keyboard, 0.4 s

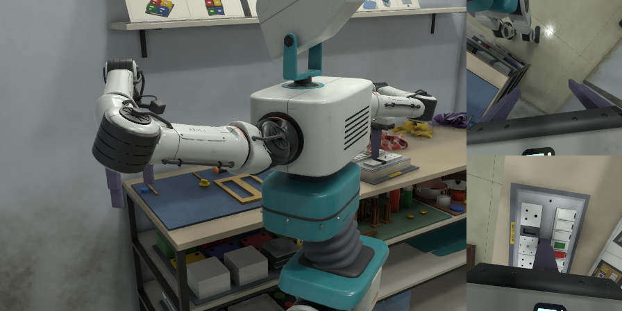R 542 574 1709, 0 100 0, -58 0 82, 0. L -237 379 945, 0 100 0, -30 0 -95, 128. Base. Camera 634, -1 31 95, 100 4 0

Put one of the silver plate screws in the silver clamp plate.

R> a31 r30 s4 q5
